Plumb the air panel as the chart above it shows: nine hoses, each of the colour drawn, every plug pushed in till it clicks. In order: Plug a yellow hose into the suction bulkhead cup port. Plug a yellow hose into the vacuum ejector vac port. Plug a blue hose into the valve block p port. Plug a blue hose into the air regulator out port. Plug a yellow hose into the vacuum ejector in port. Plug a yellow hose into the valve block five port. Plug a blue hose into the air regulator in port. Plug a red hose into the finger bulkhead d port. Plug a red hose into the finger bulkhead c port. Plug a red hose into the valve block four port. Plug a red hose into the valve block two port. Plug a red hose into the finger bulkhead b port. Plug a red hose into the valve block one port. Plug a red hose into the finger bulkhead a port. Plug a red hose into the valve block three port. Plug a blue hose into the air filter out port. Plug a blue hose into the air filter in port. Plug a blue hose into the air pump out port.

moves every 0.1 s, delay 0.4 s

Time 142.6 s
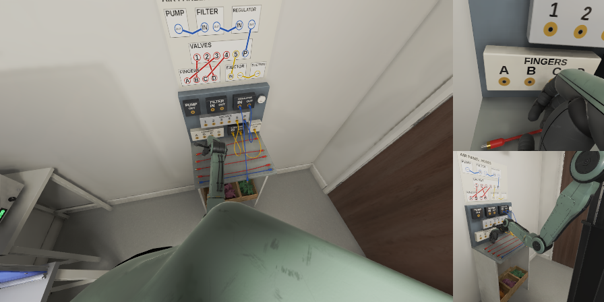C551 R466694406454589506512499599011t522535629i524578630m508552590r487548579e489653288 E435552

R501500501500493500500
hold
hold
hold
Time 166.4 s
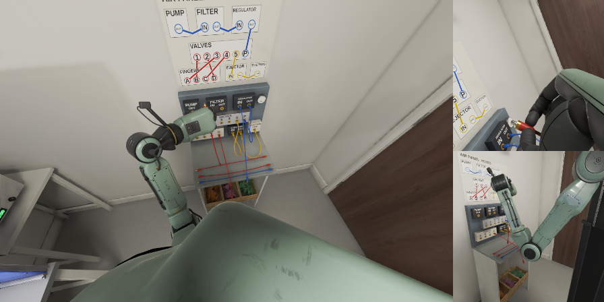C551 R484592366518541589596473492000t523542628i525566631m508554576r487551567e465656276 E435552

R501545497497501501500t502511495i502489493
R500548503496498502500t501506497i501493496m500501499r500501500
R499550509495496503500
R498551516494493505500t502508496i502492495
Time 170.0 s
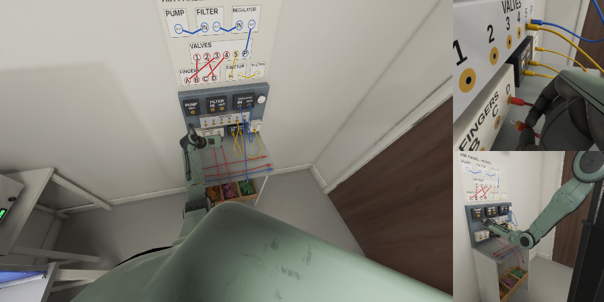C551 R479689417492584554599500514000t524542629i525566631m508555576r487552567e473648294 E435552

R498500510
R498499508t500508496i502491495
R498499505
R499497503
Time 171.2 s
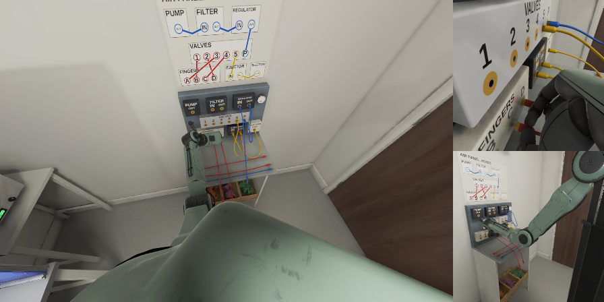C551 R478688422488584553598500522000t523543629i525566632m508555576r487552567e473646298 E435552

Rt503513493i503485490
Rt503515492i504484489
Rt503513493i503485490
R497499503t503511494i503487492
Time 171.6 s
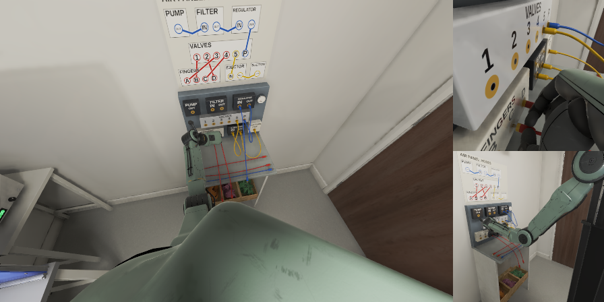C551 R478688422488584553598500522000t522543629i525567632m508555576r487551567e473645298 E435552

R495498506t503513493i503485490m500500501
R493497508t503516491i502482488
R494498507t503518490i502480486
R495499506t504520488i504478484
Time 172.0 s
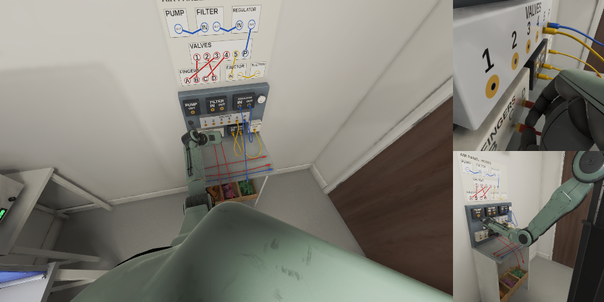C551 R478688422488584553598500522000t522543629i526567633m508555575r487551567e473645298 E435552

R496501506t505522487i506476483
R496500507t505523486i506475482
R496499506
hold
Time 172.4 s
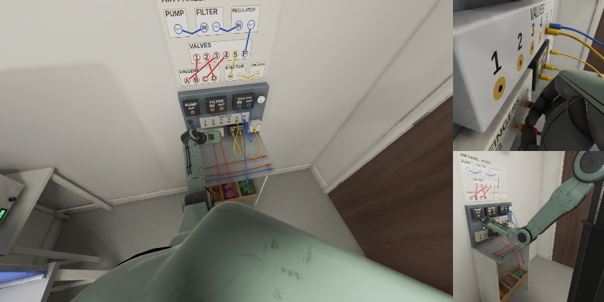C551 R477687424488584552598500521000t521543629i524567632m508555576r487551567e472644300 E435552

R496499505
hold
R495499506
hold
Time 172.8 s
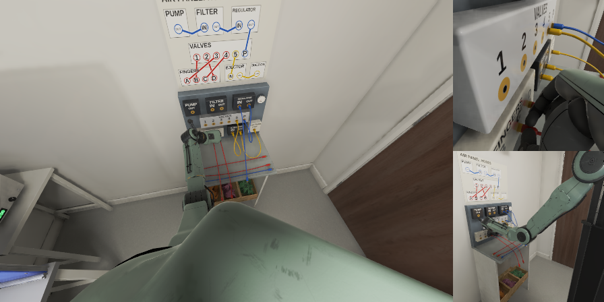C551 R477688425488584553598500521000t521543629i524567632m508555576r487551567e472643301 E435552

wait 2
R498500501500500500500t502514493i503485491
R497499501t500501499i500498499
R496499502500499499500t499499500i499500500
R496497502i499501500
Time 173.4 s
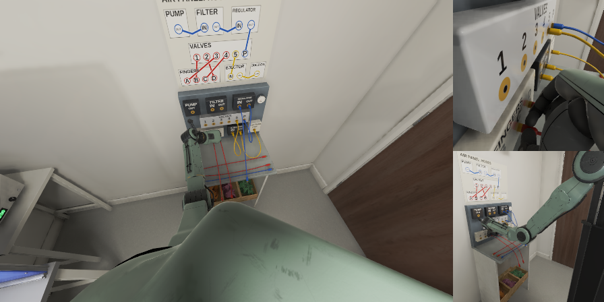C551 R477688426488584553598500521000t521543629i524567632m508555576r487551567e472643302 E435552

R498494498t500498500i500500499
R500488495t500498500i500500499
R502485490t500495500i499503499
R503485487t501494500i499507499m500499506r500498505
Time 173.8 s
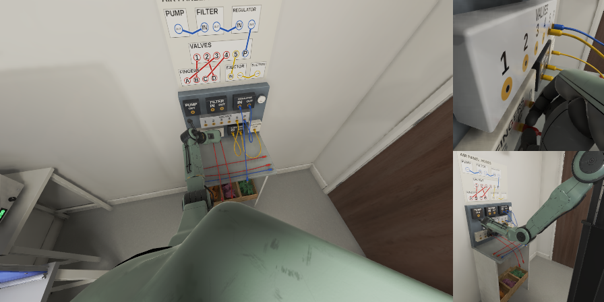C551 R476687425489584553598500521000t521543629i524569633m508555576r487551567e472643301 E435552

R502490491t501497500i500505499m500498509r500498506
Rt501500500i500502499m500498509r500499506
Ri500500499m500500507r500499507
Rm500500505r500499506
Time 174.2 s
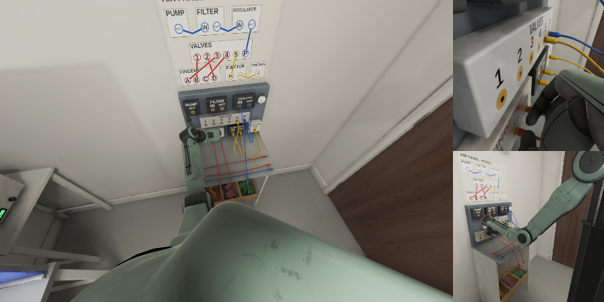C551 R477681421489584553598500522006t521538629i524573632m508554577r487551568e473646297 E435552

Rr500499505
hold
R500499499
R501499499
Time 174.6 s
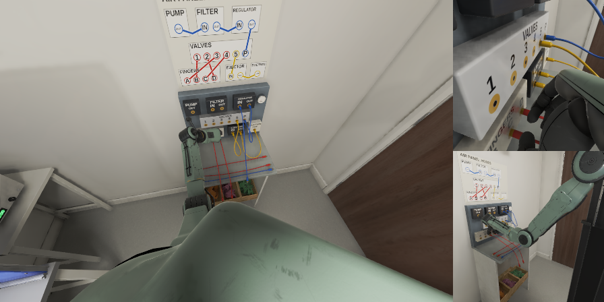C551 R477680421489584553598500522007t522538629i524575631m508553588r487549577e473646297 E435552

hold
hold
hold
R500499483500491492500t500497500i500503500
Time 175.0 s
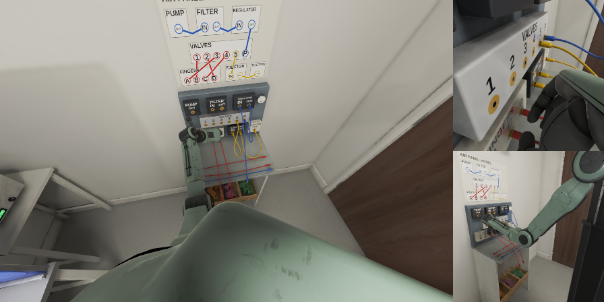C551 R477680421489584553598499522007t522538629i524575631m508552589r487548580e473646297 E435552

R501499466500482484500
R501499456500479481500i500502500
R501497455500477480500
R501499455500476479500
R502500454500475478500
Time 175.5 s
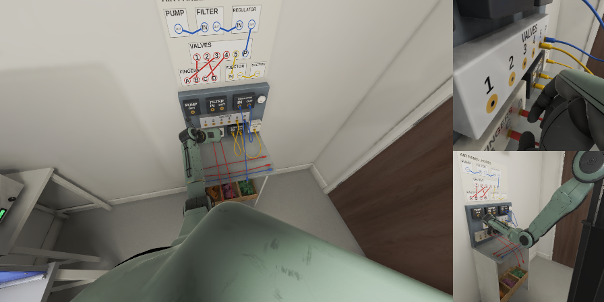C551 R477680415491585551595492531009t522537629i524577631m508552589r487548580e474652287 E435552

R502500452500475478500
R501499451500475478500
R501499450500475477500
R502499453500476478500
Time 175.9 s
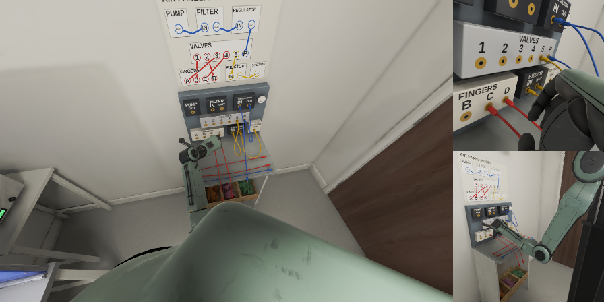C551 R478679396500587549572466561011t522535629i524578631m508552589r487548580e480663262 E435552

R502499459500478481500
R501500463500480483500
R501500465500482484500
R501501468500484486500
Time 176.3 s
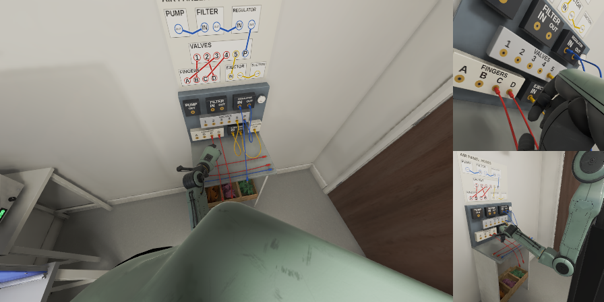C551 R479679375512586550529449581011t522535629i524578631m508552589r487548580e486667236 E435552

R502501472500486488500
R502501474500486488500
R501502475499486488500
R501506478499486488500
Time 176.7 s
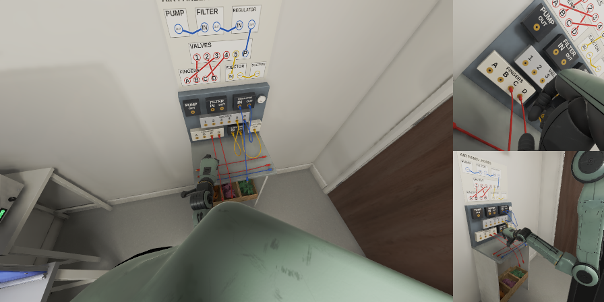C551 R479678359518582554491446584011t522535629i524578631m508552589r487548580e489665217 E435552

R501508482500487488500
R501509484500487488500
R501510484499487489500
R501513486499487489500
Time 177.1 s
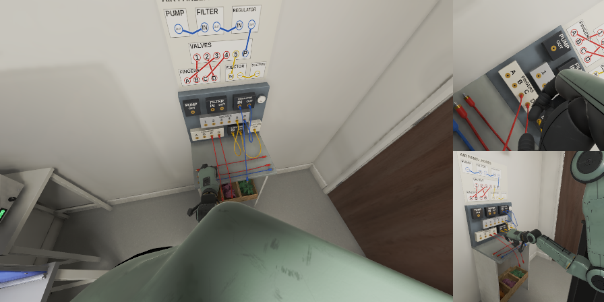C551 R480679348522579558464451579011t522535629i524578631m508552589r487548580e487662206 E435552

R500516489500487488500
R500519490500486488500
R501520491499486488500
R501522493499485487500
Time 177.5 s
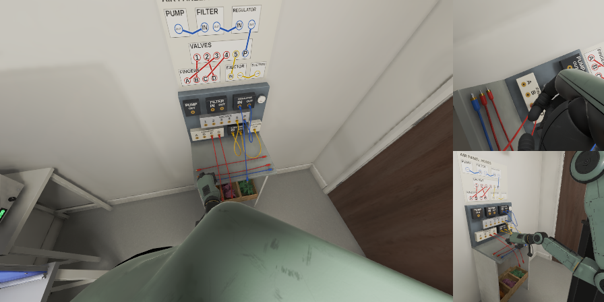C551 R480683341523575562441460570011t522535629i524578631m508552589r487548580e484660200 E435552

R501528494499484485500
R501532495500483484500
R501535494500481483500
R501540494499478480500
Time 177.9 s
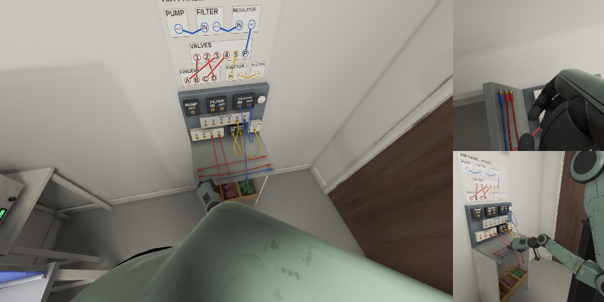C551 R480691337523571567421473556011t522535629i524578631m508552589r487548580e479659199 E435552

R501541494499478480500
R501526496499486487500
R501508499
hold
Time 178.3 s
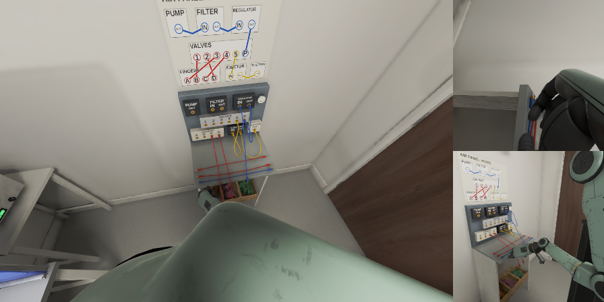C551 R481706334521565573405496531011t522535629i524578631m508552589r487548580e477661204 E435552

hold
R512508506
R524517511499501498500
R528520513
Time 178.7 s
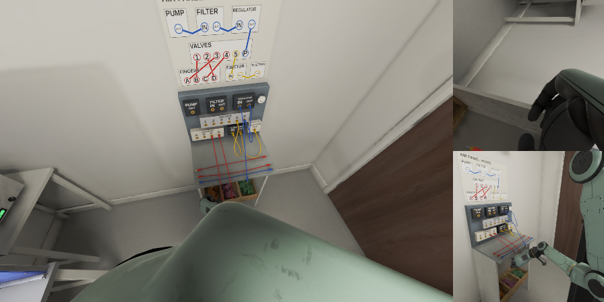C551 R481715333518562576402511515011t522535629i524578631m508552589r487548580e478661206 E435552

R526518512499501498500
R516511507
hold
hold
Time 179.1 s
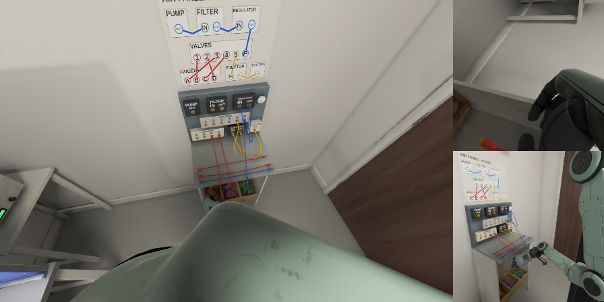C551 R488719336520563575402513515011t522535629i524578631m508552589r487548580e477663213 E435552

hold
hold
hold
R500501501
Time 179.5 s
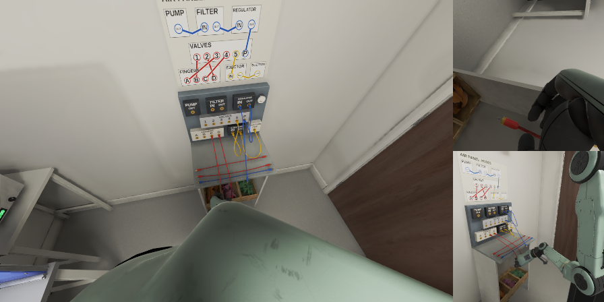C551 R493723339521563575402514516011t522535629i524578631m508552589r487548580e477664217 E435552

hold
hold
hold
R499505504
R498510509498499499500
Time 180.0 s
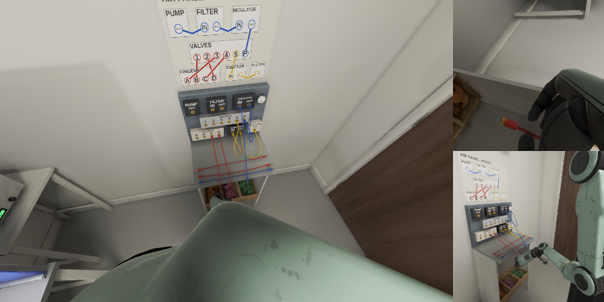C551 R493724339521563575402514516011t522535629i524578631m508552589r487548580e477664217 E435552

R499512509
R500512507
R500512502499500500500
R501510499
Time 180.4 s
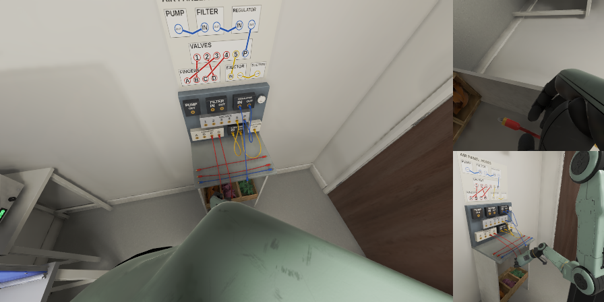C551 R493726341521564574402515515011t522535629i524578631m508552589r487548580e479665219 E435552

R501506498
R500502499
hold
hold
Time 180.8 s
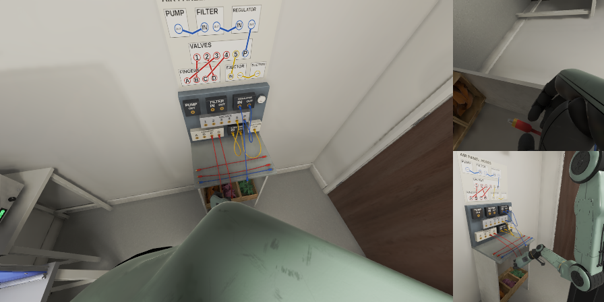C551 R493731342521565573402516515011t522535629i524578631m508552589r487548580e480665221 E435552

Rt500502500i500498500
Rt500505500i500495500
Ri500495500
Ri501495500
Ri501495500
Rt500501500i501495500
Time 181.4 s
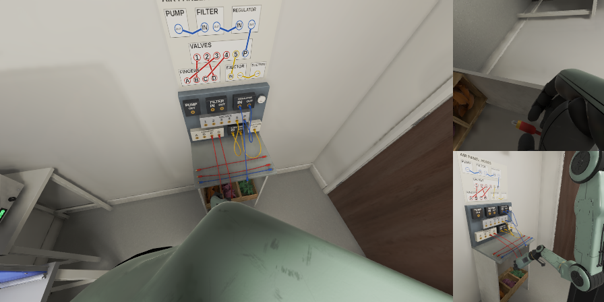C551 R493731342521565573402516515009t522536629i524577631m508552589r487548580e480665221 E435552

Rt500502500i500495500
Rt500499500i500499500
Rt501505497i501495497m500500499r500500499
Rt501511494i502490493m500500496r500500496
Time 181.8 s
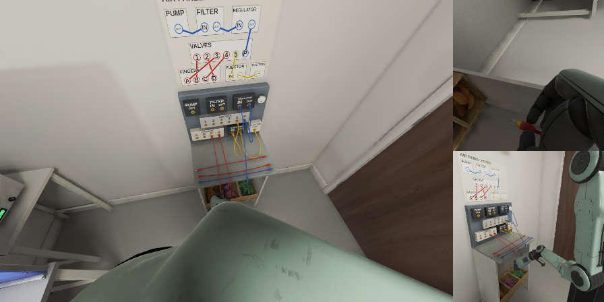C551 R493731342521565573402516515002t522540629i525570631m508552589r487548580e480665221 E435552

Rt502516492i503486491
Rt502514493m500500496r500500496
Rt503515493i503487493m500500496r500500497
Rt502515493m500500496r500500497
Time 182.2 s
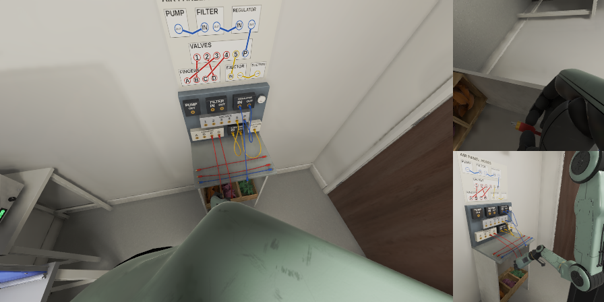C551 R493731342521565573402516515000t522541628i525567630m508552589r487548579e480665221 E435552

Rm500500496r500501497
Rm500500496r500501497
hold
Rm500500497r500501497
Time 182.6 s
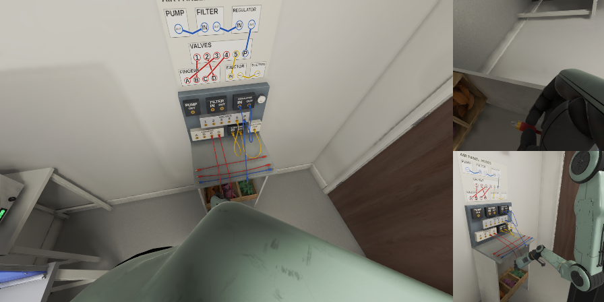C551 R493731342521565573402516515000t522542628i525566630m508553583r487548574e480665221 E435552

R500499500
R500493499m500501498r500501498
R500486498
R501479497m500501499r500502499
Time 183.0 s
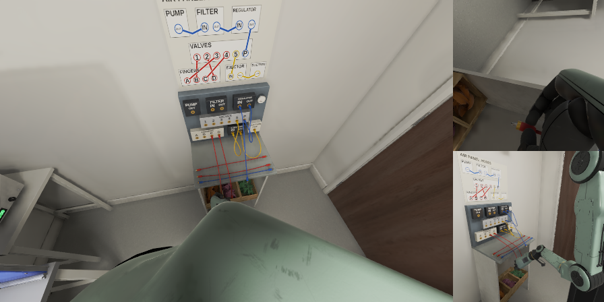C551 R493731342521565573402516515000t522543628i525566630m508553579r487549571e480665221 E435552

R501475497
R501484498
R500495499
hold
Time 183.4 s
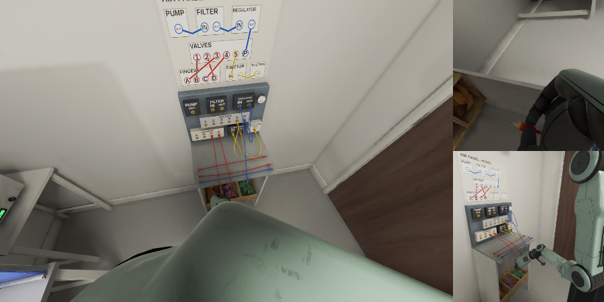C551 R493727341521565573402516515000t522543628i525566630m508554576r487551568e479665219 E435552

hold
R500485502495507505500
R500470504491513510500
R500465504489515511500
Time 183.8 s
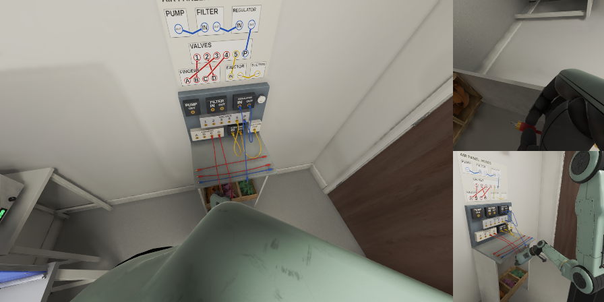C551 R493721340521565573402516515000t522543628i525566630m508554576r487552567e479665218 E435552

R501466506488516512500
R502467510487516514500
R502468512486517516500
R503468514485518518500
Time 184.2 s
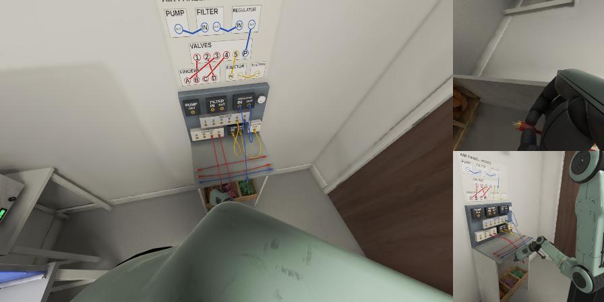C551 R493712341524575562404507529000t522543628i525566630m508554576r487552567e480665220 E435552

R505468517484519520500
R506468520483520522500
R506469521482521523500
R507469522481521524500
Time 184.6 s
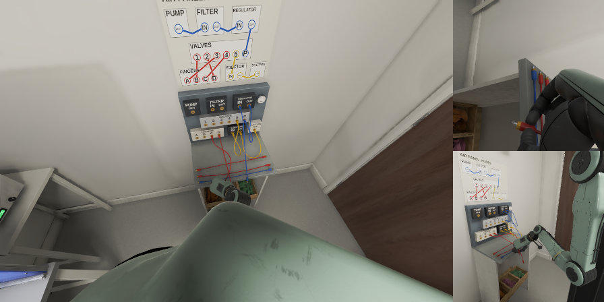C551 R494698345517590539415493552000t522543628i525566630m508554576r487552567e484666232 E435552

R508468523483523524500
R510467524485526524500
R510468525489528523500
R510468528494531521500
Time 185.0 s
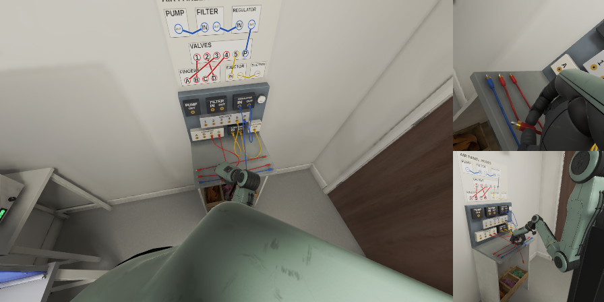C551 R496684352492599512440485579000t522543628i525566630m508554576r487552567e492665251 E435552

R510469529499534518500
R510471529502535515500
R509474529503534512500
R508478529504533510500
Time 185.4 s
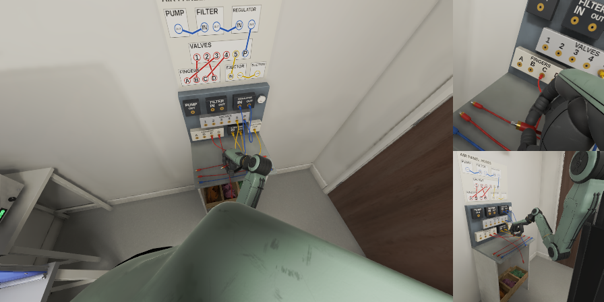C551 R499670364460592506484487598000t522543628i525566630m508554576r487552567e498663262 E435552

R506483530504532507500
R505490531502531504500
R504495531502529502500
R503501532501527500500
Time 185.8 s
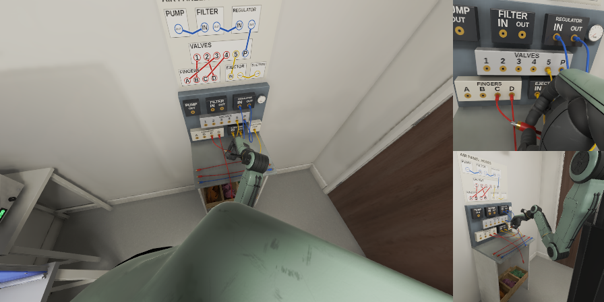C551 R503658378452582531536486592000t522543628i525566630m508554576r487552567e496663263 E435552

R502506532500525497500
R501508533499524496500
R500510533499523496500
R500511533498522495500
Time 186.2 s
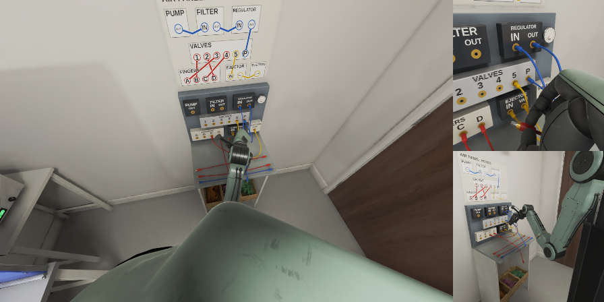C551 R506655393466579551573487568000t522543628i525566630m508554576r487552567e492661268 E435552

R499512533498521494500
R497511533498519495500t502515492i503485491
R496511531498516496500
R495509528498514496500
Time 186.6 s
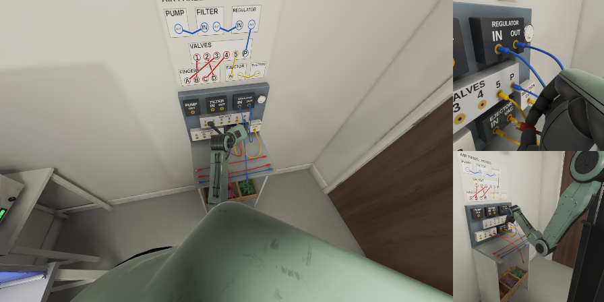C551 R508659407489582557591485539000t522543628i525567630m508554576r487552567e487656282 E435552

R496505517499508497500
hold
hold
R500500499500500500500
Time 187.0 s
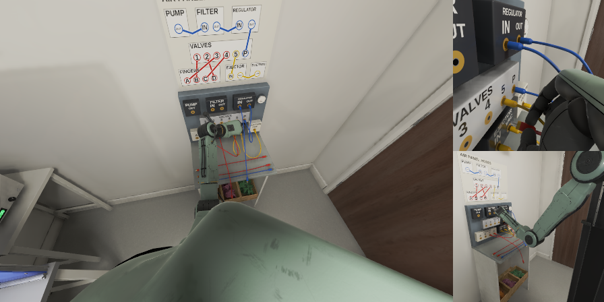C551 R508664421508583555597481516000t522543628i525566630m508554576r487552567e482646298 E435552

hold
R499501501
R498501504499500499500
R498502508
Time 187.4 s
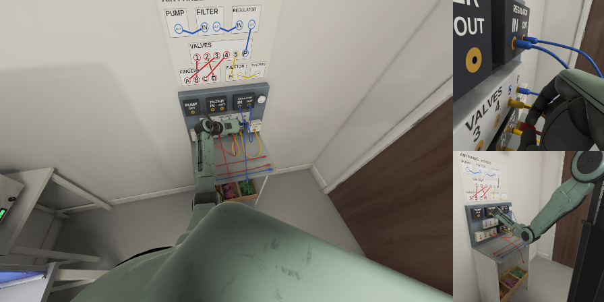C551 R508664423510583555597479513000t522543628i525566630m508554576r487552567e481645300 E435552

R498501510
R498501510
R498500508
R498499506
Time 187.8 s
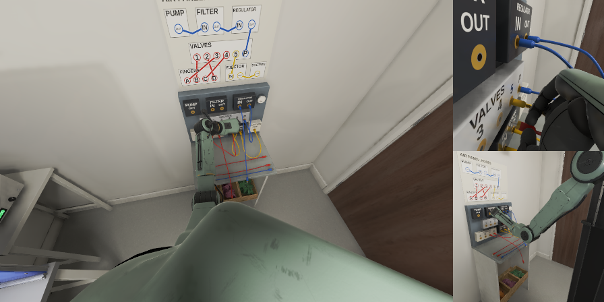C551 R507665424511584554597479514000t522543628i525566630m508554576r487552567e480643302 E435552

R498497503
R497495502
R497495502
hold
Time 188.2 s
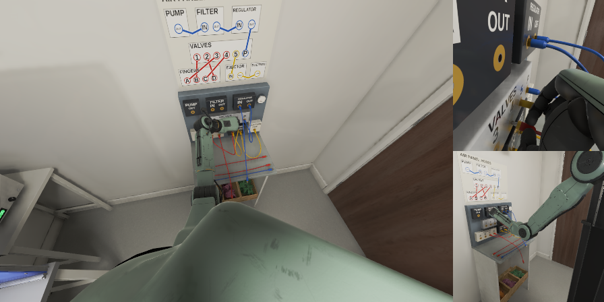C551 R507665428511584554597479513000t522543628i525566630m508554576r487552567e480641305 E435552

hold
hold
Rt503516492i503484490
R497496503t504521488i504479486
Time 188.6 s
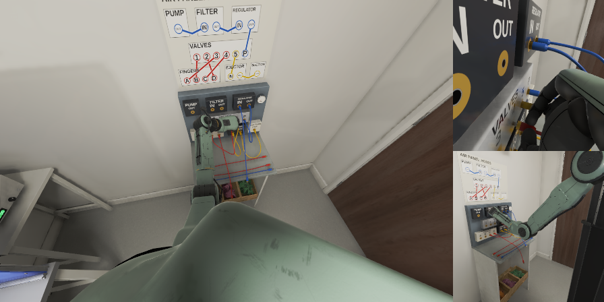C551 R506664428511584554597479513000t522543628i525567630m508554576r487552567e479640305 E435552

R495495505t504522487i504478485
R494495506i505478485
R495495507
R495496507
